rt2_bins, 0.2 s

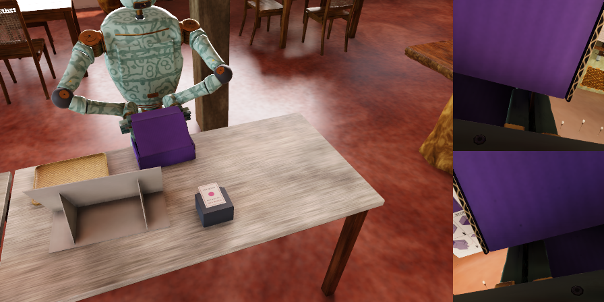R 516 -146 108, 99 -1 -10, 2 100 7, 2. L 513 78 110, 99 4 -11, -5 100 -6, 3. Base. Camera 1776 -197 1020, -72 28 -63, 35 94 1

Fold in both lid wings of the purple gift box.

0 127 128 127 128 126 128 157 128 128 127 129 126 127 158 128 128 128
